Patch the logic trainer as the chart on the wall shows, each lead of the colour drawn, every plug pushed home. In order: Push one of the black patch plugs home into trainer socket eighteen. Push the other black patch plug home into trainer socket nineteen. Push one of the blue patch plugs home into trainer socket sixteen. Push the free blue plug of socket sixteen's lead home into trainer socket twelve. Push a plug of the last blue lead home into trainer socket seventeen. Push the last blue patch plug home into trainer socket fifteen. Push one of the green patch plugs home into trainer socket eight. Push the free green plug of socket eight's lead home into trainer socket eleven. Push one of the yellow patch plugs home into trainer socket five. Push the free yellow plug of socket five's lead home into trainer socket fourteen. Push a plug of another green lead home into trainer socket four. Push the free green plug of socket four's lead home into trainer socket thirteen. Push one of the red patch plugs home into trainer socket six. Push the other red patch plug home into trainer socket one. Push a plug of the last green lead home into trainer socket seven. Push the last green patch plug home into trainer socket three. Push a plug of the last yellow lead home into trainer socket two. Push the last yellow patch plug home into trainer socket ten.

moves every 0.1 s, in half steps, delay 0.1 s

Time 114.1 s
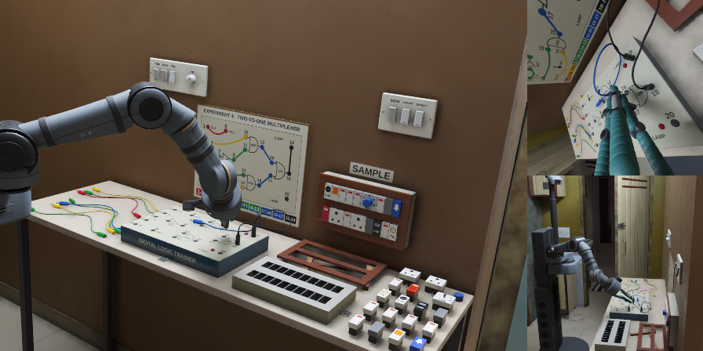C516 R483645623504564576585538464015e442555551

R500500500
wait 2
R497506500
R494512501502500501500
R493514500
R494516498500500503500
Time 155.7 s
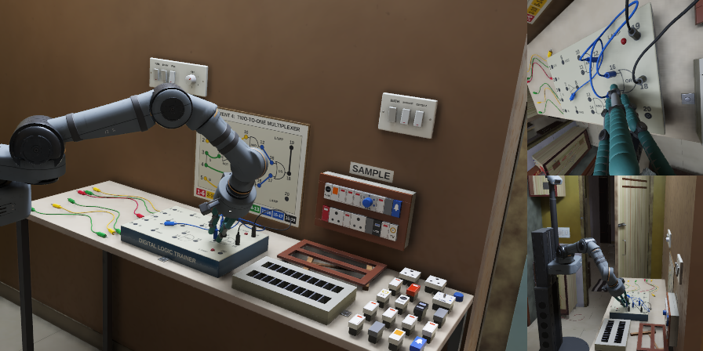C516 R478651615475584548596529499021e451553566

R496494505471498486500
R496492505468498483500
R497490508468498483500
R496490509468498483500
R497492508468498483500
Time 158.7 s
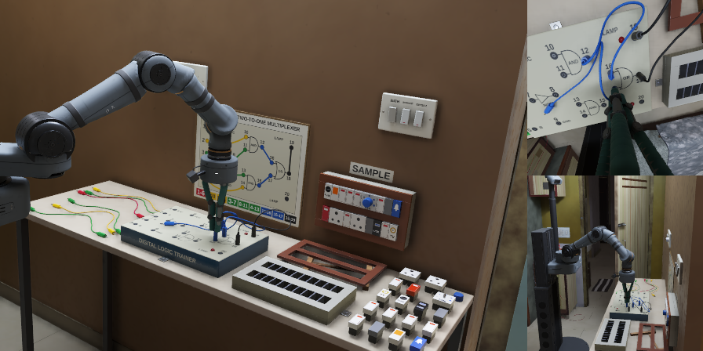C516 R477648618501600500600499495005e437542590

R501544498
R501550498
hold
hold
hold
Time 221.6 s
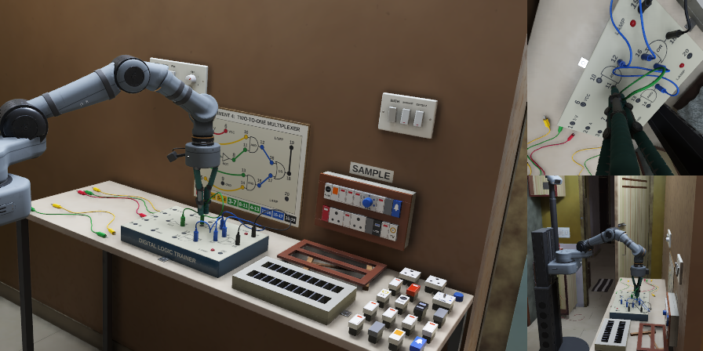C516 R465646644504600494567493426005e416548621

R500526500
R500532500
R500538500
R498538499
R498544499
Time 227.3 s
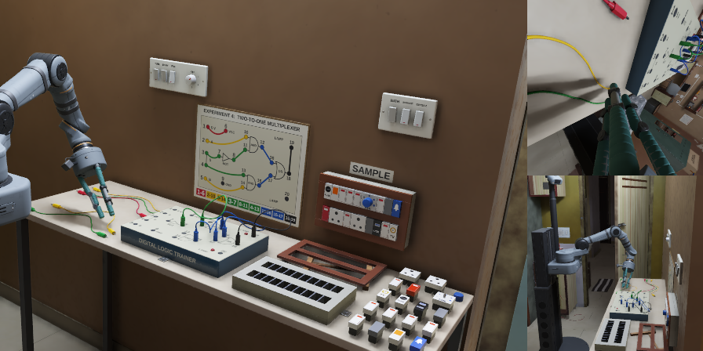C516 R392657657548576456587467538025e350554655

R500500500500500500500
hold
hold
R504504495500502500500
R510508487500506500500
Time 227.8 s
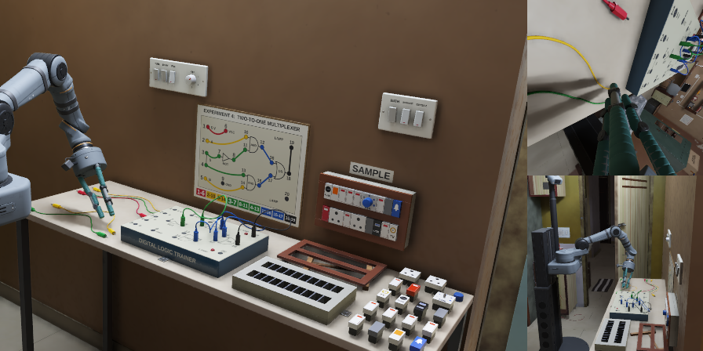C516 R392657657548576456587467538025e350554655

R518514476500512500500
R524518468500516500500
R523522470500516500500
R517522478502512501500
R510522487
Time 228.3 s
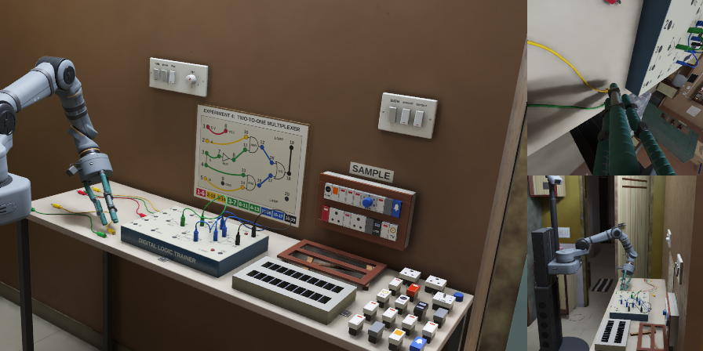C516 R397661650543576451590467528025e356556655

R505522494500502500500
R501518498
R500516500
R500516500500500500497
hold
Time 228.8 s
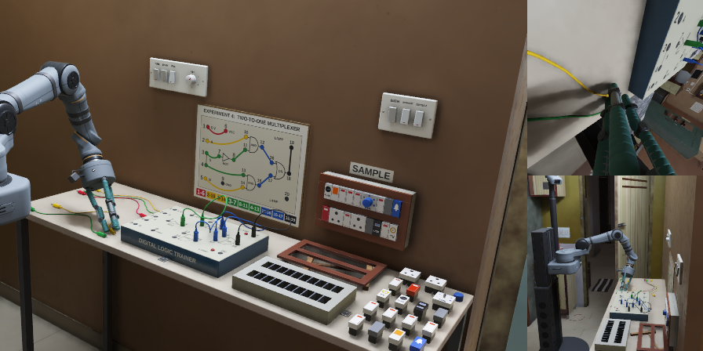C516 R398665649541576450591467525025e358559656

R503516500502500501500
R503516500
hold
hold
hold
R504518501
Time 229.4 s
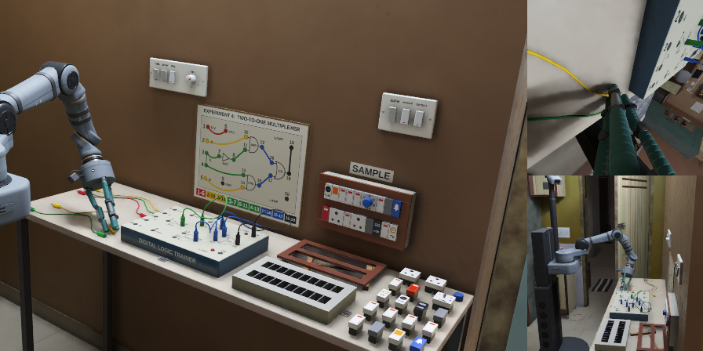C516 R397665649541576450591467525022e358559656

hold
hold
R504518501500500500490
R504518501500500500490
R504518501502500501490
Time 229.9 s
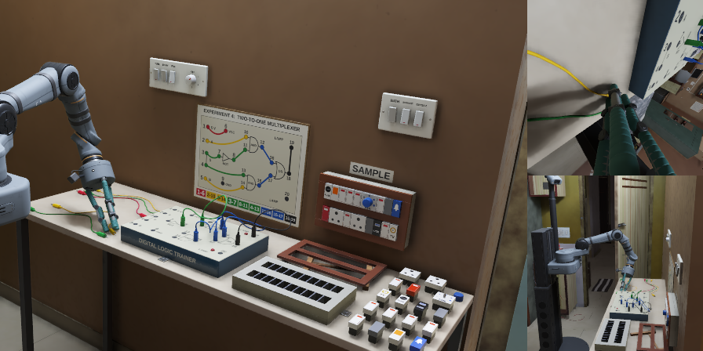C516 R397665648541576450591467525020e358560656

R509516502503500500483
hold
hold
R509506502
R509496502
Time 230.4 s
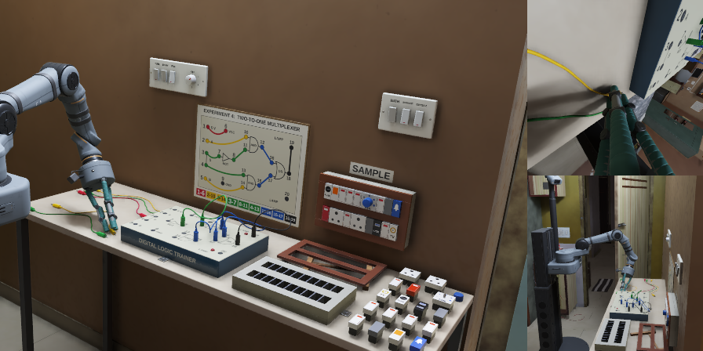C516 R397666649541576450591467525015e358560656

R508478499505498504500
R504462495511498508500
R506458495516498515500
R509462494521498518500
R512466494525498524500
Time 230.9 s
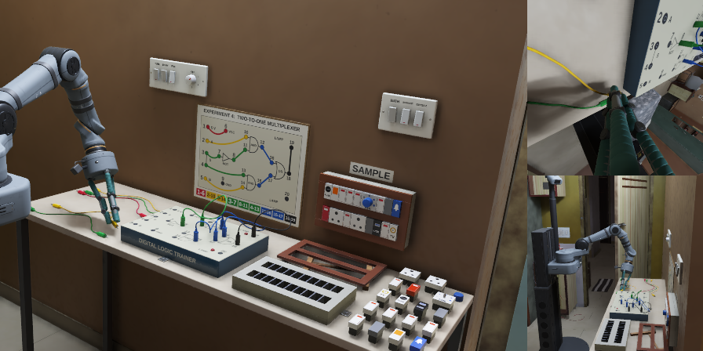C516 R400657648534586461594473523015e362544648

R512464494526496525500
R513462492526496525500
R512462491525498524500
R512464494525498524500
R512464494526498525500
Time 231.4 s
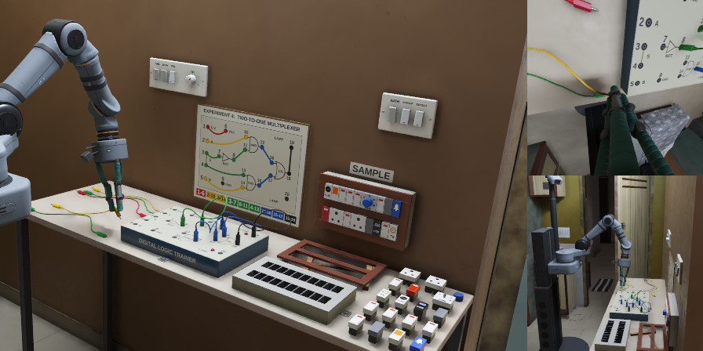C516 R402647646514598485597489521015e372526630

R513464492526496525500
R513464492528496523500
R515466494526496525500
R516470492526496525500
R519474492528496526500
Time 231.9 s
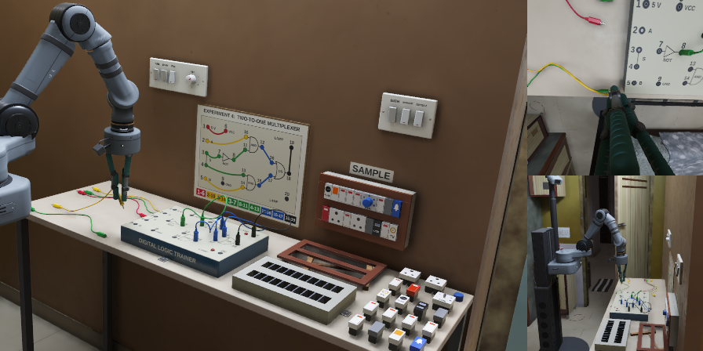C516 R406638643493599510597504524015e384517614

R519476492528496526500
R519476492528496526500
R522480491529496524500
R526484489529496524500
R527486488528496523500
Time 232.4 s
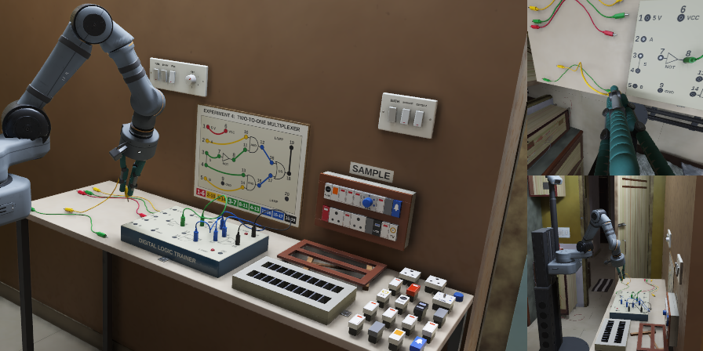C516 R411632641473591532594517529015e397517604

R528490489528496523500
R528494489528496523500
R530502487526496522500
R527512488524498521500
R517534490518498516500
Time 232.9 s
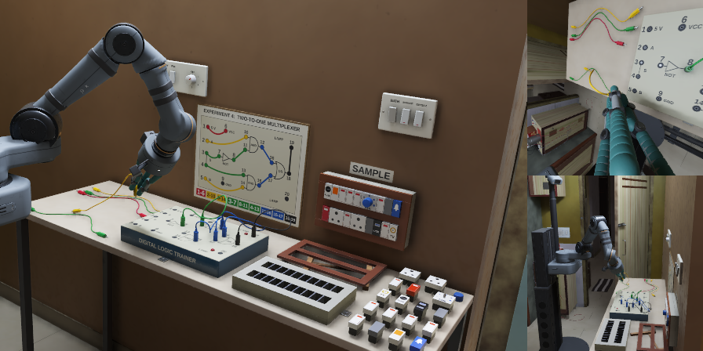C516 R419631637452570553587530539015e424530592

R512554494511500508500
R505562496
R501558498
R500542500
R500528500498500499500
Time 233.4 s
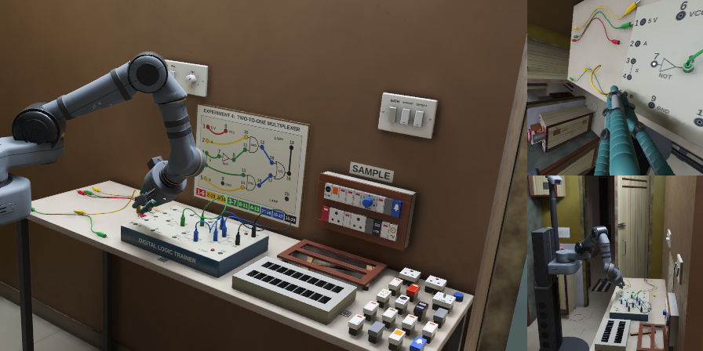C516 R421645636449565557586531541015e435543590

R500514500
hold
hold
hold
R498504499498500499500
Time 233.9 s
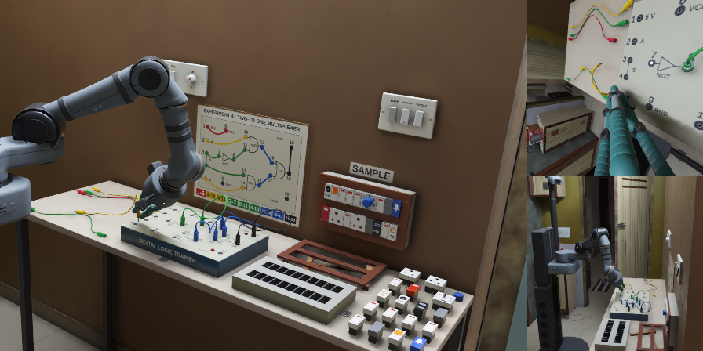C516 R421647636449565556586531541015e436545591

R498510499497500498500
R498514499495500496500
R498514499495500494500
R497518498495498494500
R497524498492498494500
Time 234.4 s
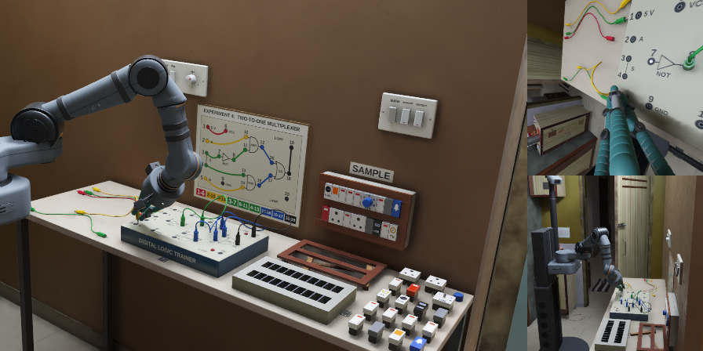C516 R420648636451568555587530540015e435544592

R501528498490498493500
R504530498492500491500
R504526498493500492500
hold
R505516496
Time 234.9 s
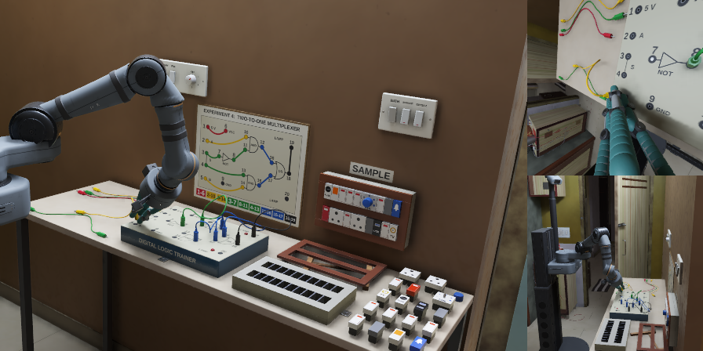C516 R419651636453570553587529540015e434544593

R505514496494498495510
R505512496490500493506
R504510498487500488500
R499498504480500483500
R498494503476500479500
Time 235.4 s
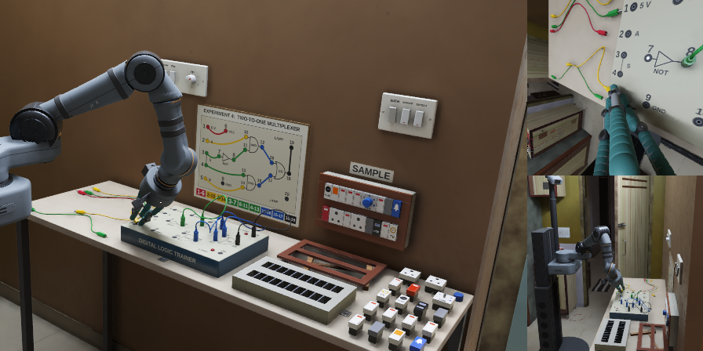C516 R420652635457576548589526538021e431542594

R495494504474502478500
R495494504471506478500
R496492505471508478500
R495490506471506478500
R494490505471506478500
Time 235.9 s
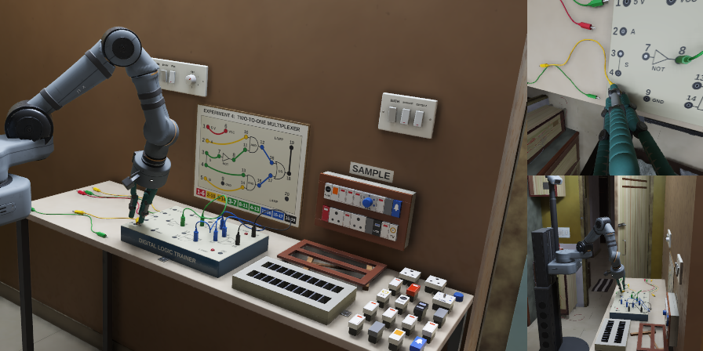C516 R419649637478594525595515528021e411528607

R494492505476506479500
R495494506480506483500
R496496505484504488500
R499498502490502493500
hold
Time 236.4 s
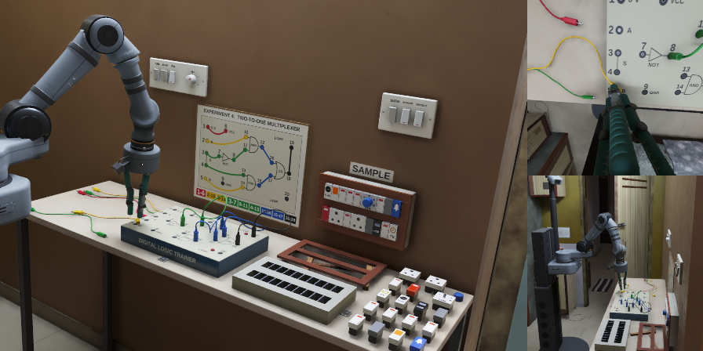C516 R418648638492599509597505522021e399523614

hold
R501500498499500502479
hold
hold
hold
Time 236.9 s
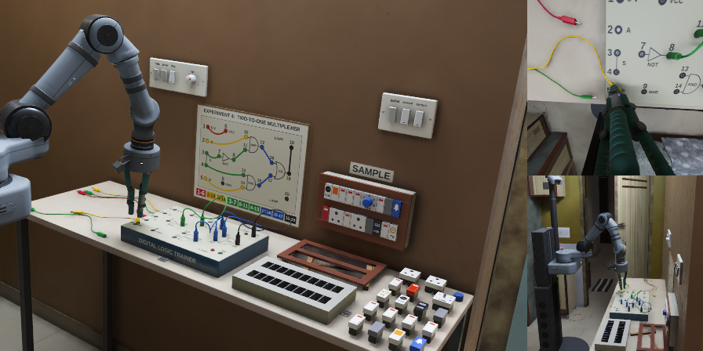C516 R418648638492599509597506522011e400523614

hold
hold
R500502500
hold
hold
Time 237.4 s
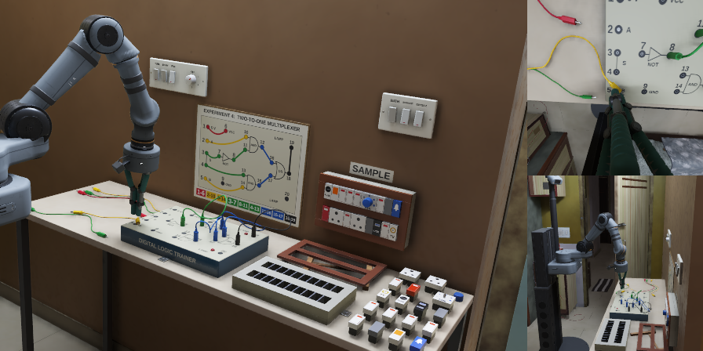C516 R418648638492599509597506522002e400524614

R500502500
R500504500
R500510500
R500516500
R500518500
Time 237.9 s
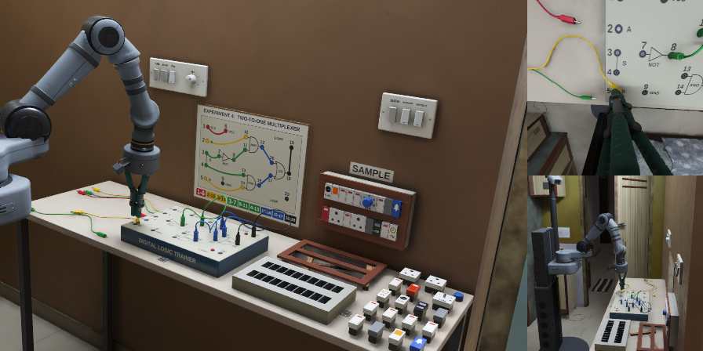C516 R418650638492599509597506522002e401525615

R500518500
R500516500
R500514500
R500512500
hold
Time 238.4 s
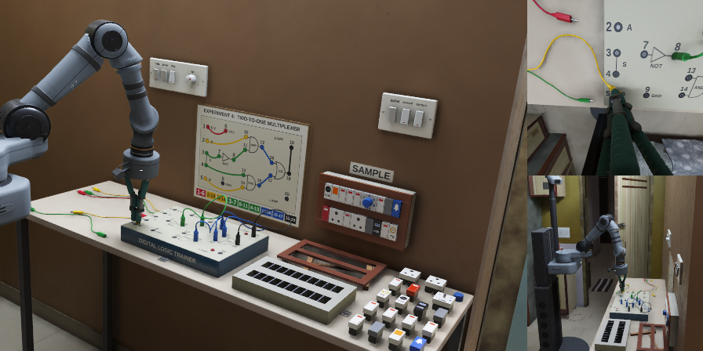C516 R418653638492599509597505522002e402527616

R499512502
hold
R499510502
R499502502
R499490502500502500522
R499472502
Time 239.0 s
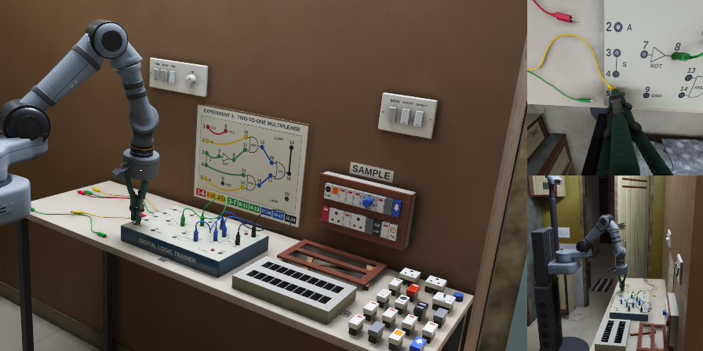C516 R418653638492599509597506522002e402527616

R499460502498502499500
R500470507491506496500
R499488514483510492500
R498498519476514489500
R497498520472516487500
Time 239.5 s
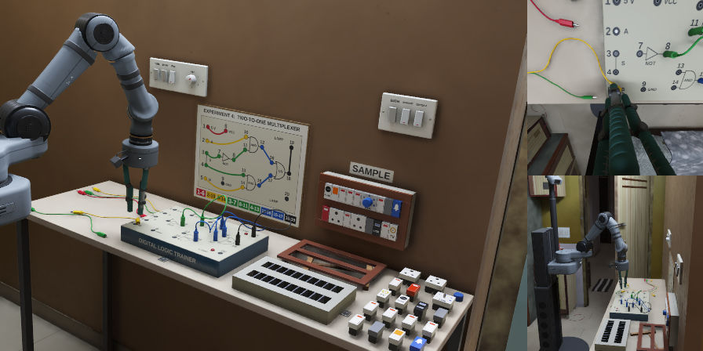C516 R418646640497600500599503516024e394524620

R499496522472518484500
R500496520470518483500
R500496520470518483500
R500498520470518483500
R497498520472518484500
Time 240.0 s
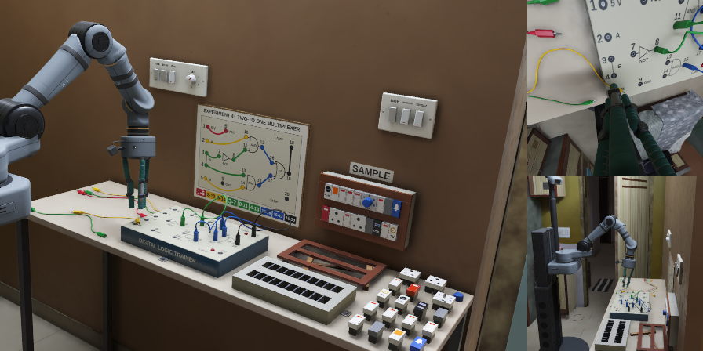C516 R418645645509596473600491500024e387532635

R497496520472518484500
R498496519472518484500
R498496519471518486500
R500498517474514488500
R499498514480512490500
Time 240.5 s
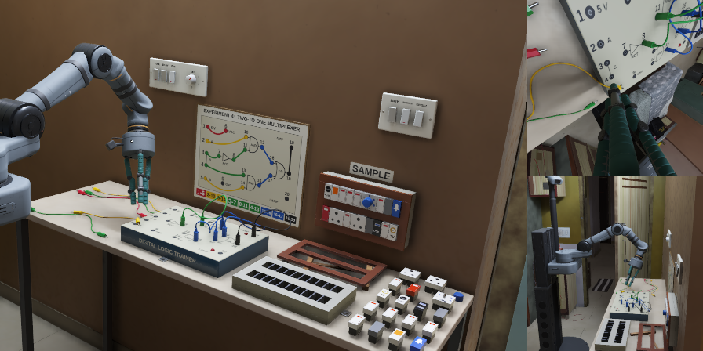C516 R418643650515584448596476488024e385546646

R500498507486508492500
R498500503491504496500
R499500502497502498500
hold
hold
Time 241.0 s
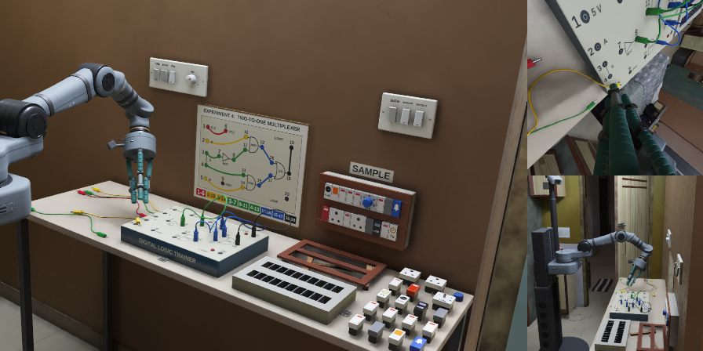C516 R418643653516576438593468485024e385558652

hold
R502504491
R502508481
R502514467
R502520454500498500500
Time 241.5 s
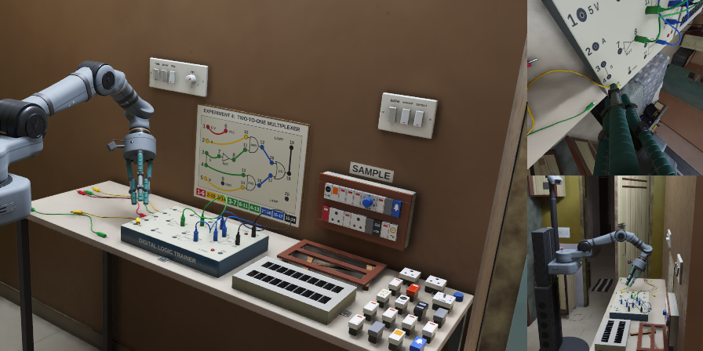C516 R418644650516577438594468485024e385555651

R502522457
R501520468500498500500
R502520481
R502522491
R500520497
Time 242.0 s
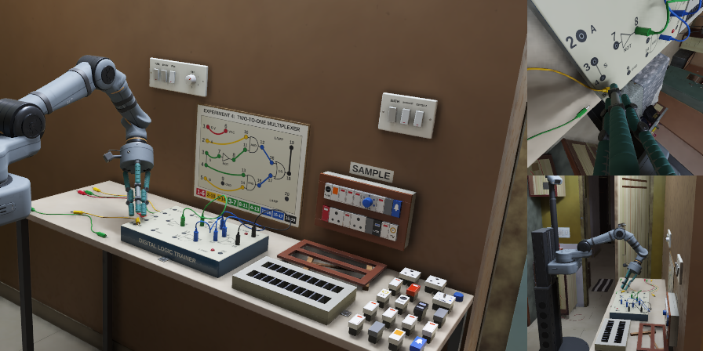C516 R418650641517577438594468486024e386553649

R500516500
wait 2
R500502500
hold
R500502500500500500490
R500504500500500500490
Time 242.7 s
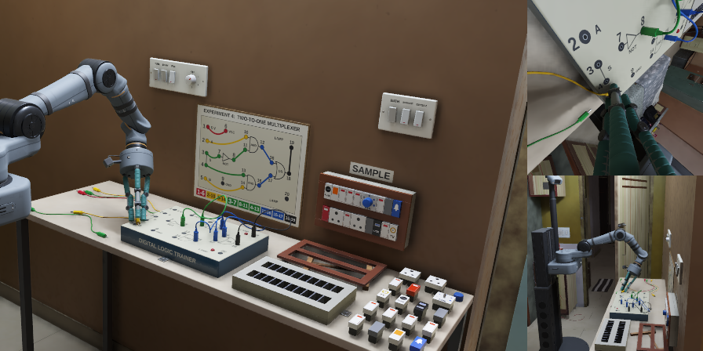C516 R418653641517577438594468486024e386555650

R500504500500500500490
R500504500500500500480
R500502500
hold
hold
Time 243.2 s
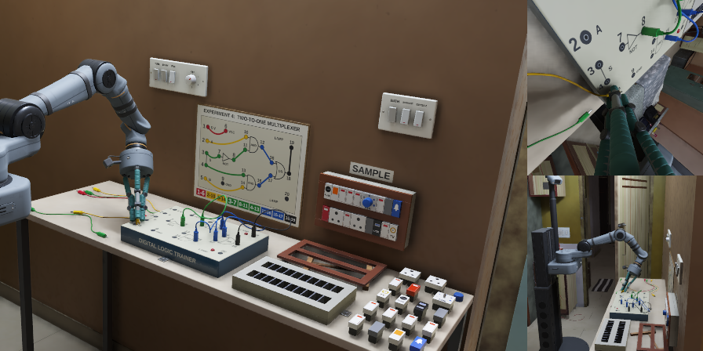C516 R418653641517576438594468486016e386555650

R500492500
R500480500
R501470498505498504500
R502466497511496508500
R502470497519496512500
